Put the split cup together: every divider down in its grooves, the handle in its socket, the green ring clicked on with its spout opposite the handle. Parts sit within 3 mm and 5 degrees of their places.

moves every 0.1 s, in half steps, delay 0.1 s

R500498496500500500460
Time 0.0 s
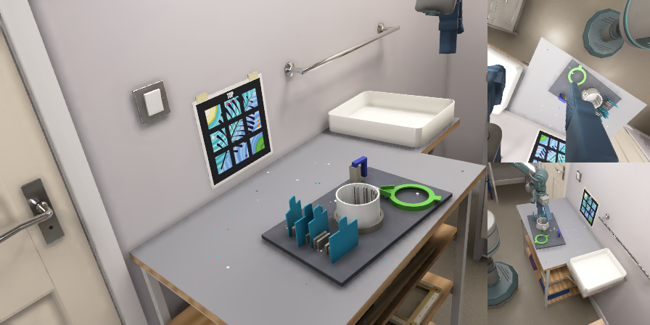C526 R602563475500600500448500415090e620463388

R490500494502500501460
R475504491502500501460
R447514484502502504460
R419524477505502507482
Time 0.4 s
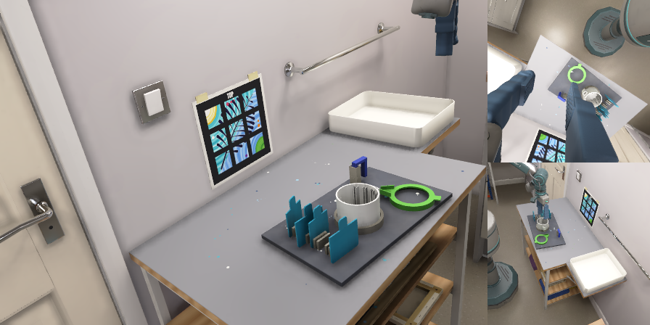C526 R599564474500600501448501415056e619463387

R397530471507502508500
R389532469507502508500
R387534468506502510500
R387534468506502513500
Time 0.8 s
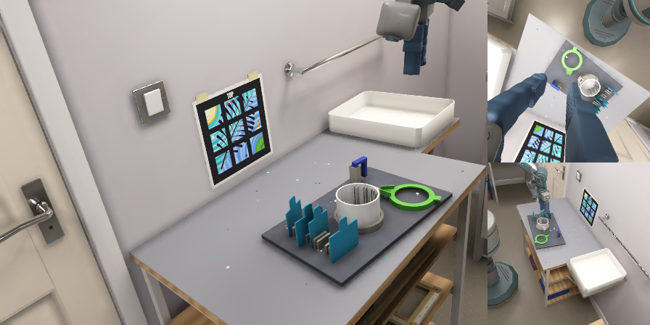C526 R577571469495600505446502416038e614463387

R389532469506502513500
R389532469507502511500
R386532469506504510500
R386534469506504510500
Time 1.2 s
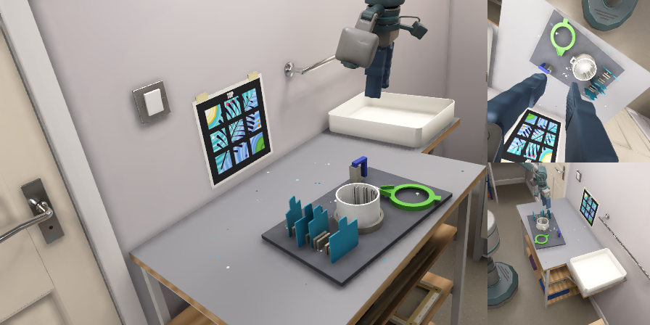C526 R555578463488599510445502417038e607465387

R386534469506502513500
R386532469506502513500
R386530469507502511500
R386532469507502511500
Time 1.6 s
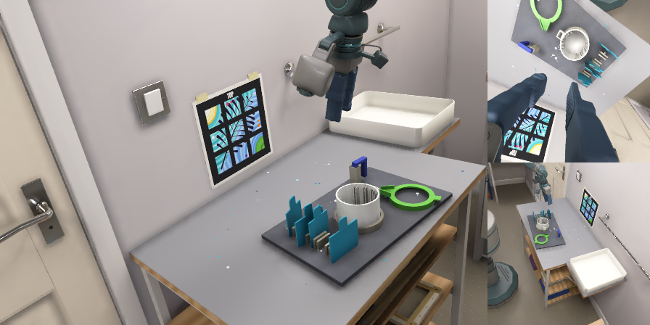C526 R531585457482597514443501418038e597468389

R389534469507502511500
R391532472505502512500
R410526476504500509500
R434516483504500509500
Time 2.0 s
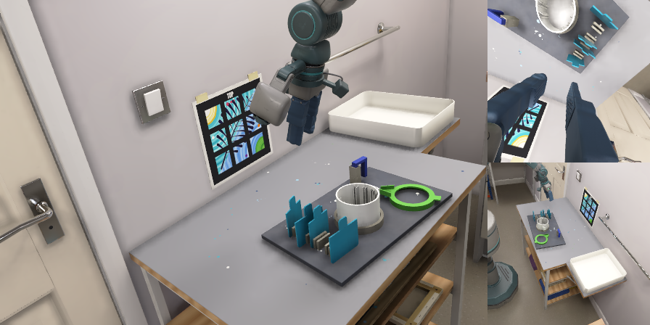C526 R509592452476595518441501419038e585473390

R465508489
R487500495
hold
hold
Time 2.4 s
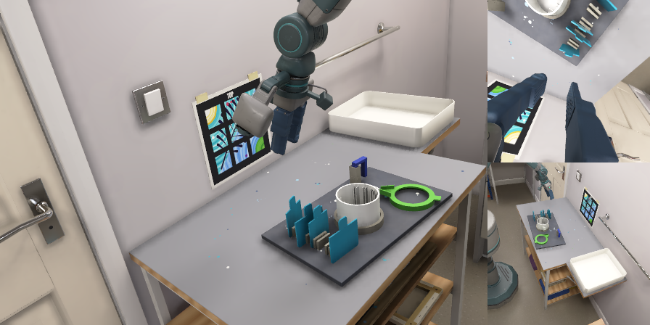C526 R502594450473594520441500419038e580476390

hold
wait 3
R504496498
hold
hold
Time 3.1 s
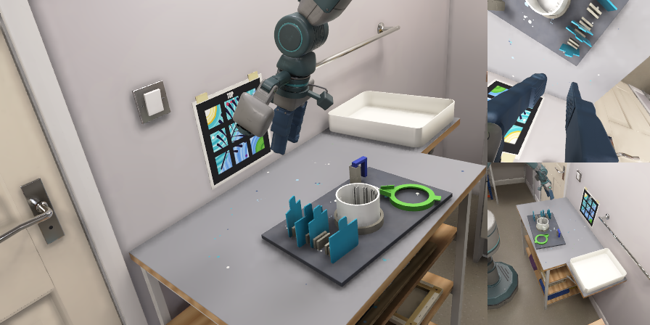C526 R502594450473594520441500419038e580476390

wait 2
R501506498e496512502
R501520498e496526502
R501538498e495542504
R501548498e493550505
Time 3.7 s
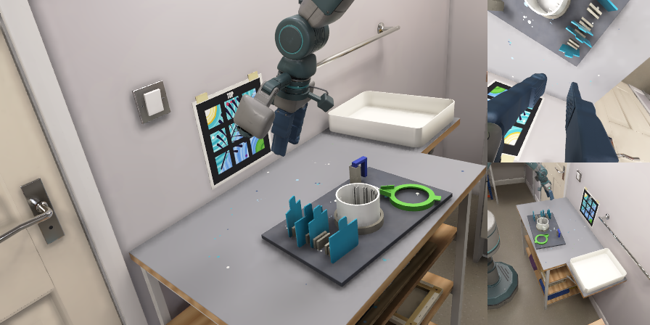C526 R502595450473594520441500419038e580478390

R503552499e493552505
R503548499e494550503
R503542499e496548502
R501538498e497546501
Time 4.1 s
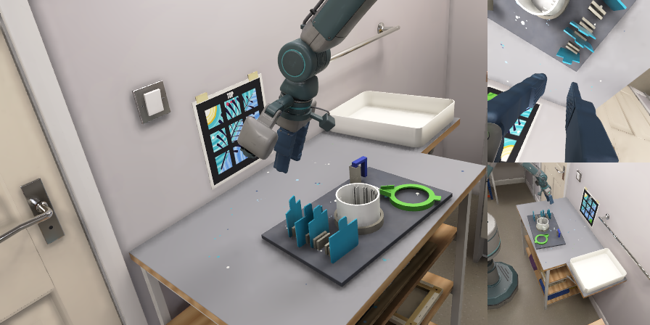C526 R502607450473594519441500419038e580488391

R502540497e497546501
R501540498e496546502
R501540498e496546502
R501538498e496546502
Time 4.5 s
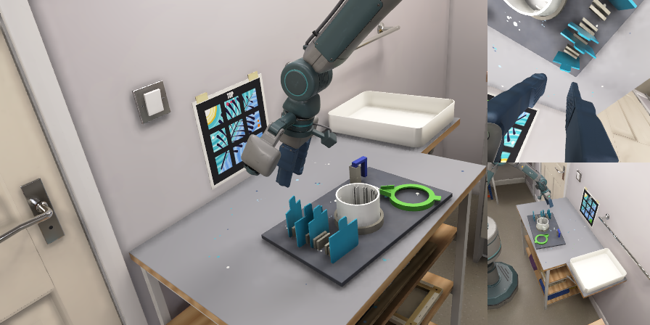C526 R502615450473594520441500419038e580496391

R501534498e498544499
R501520498e501536498
hold
hold
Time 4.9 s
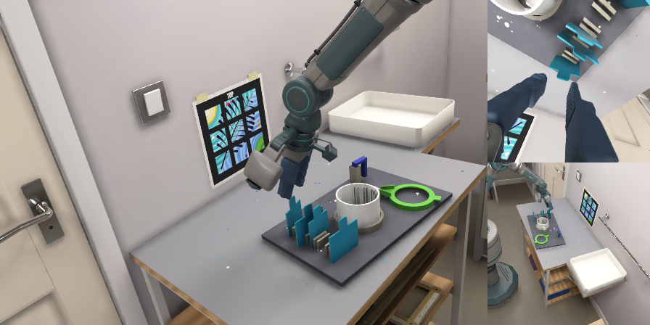C526 R502623450473594519441500419038e580504390

hold
hold
hold
R502512501
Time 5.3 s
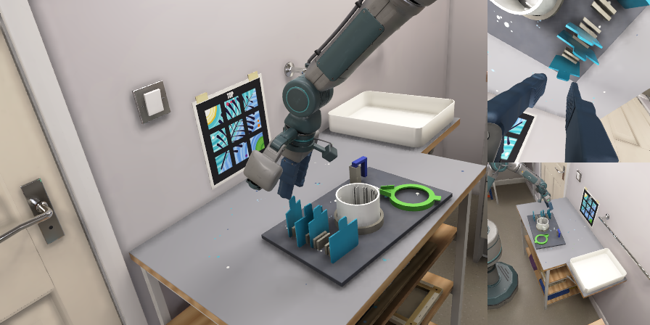C526 R502622450473594520441500419038e580505390

R499524502
R501536503
R501536503500502500500
R504526500
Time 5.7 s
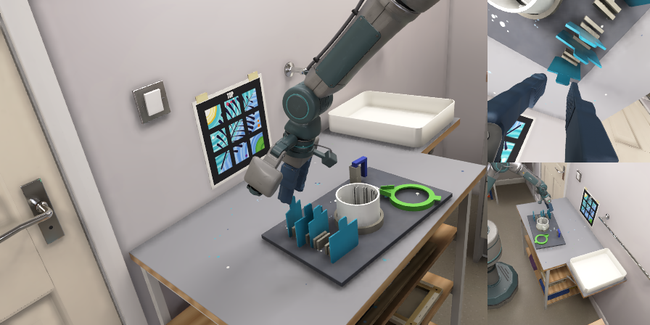C526 R502626450473594519441500419038e579507392

R503510499500500500500
hold
hold
hold
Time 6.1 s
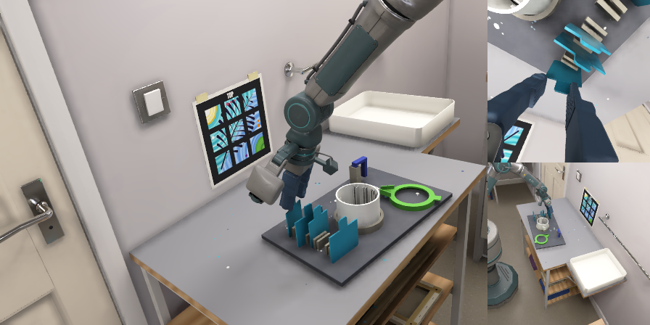C526 R502631451473594519441500419038e577508393

R501498498500500500462
hold
hold
hold
hold
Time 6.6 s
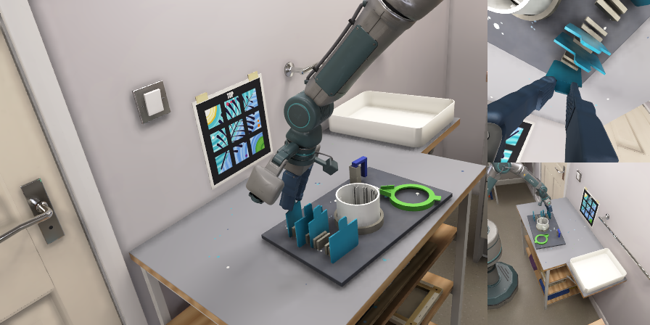C526 R502631451474594519441500419023e577508393

hold
R501490498
R501476498
R501452498
R501424498
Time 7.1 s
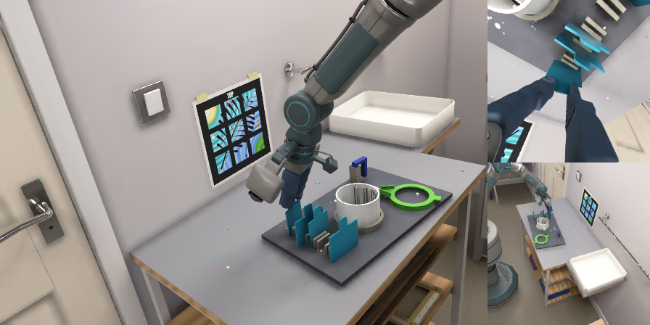C526 R502629451474594519441500419023e578507393

R503404499
R508394498500502500500
R530410496500506500500
R566442494500512500500
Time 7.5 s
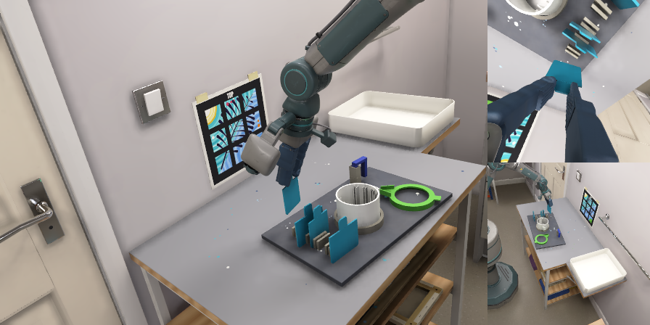C526 R502614451473594519441500419023e584501387

R595472492498518499500
R607490490499520497500
R610496489499520497500
R610500489501520498500
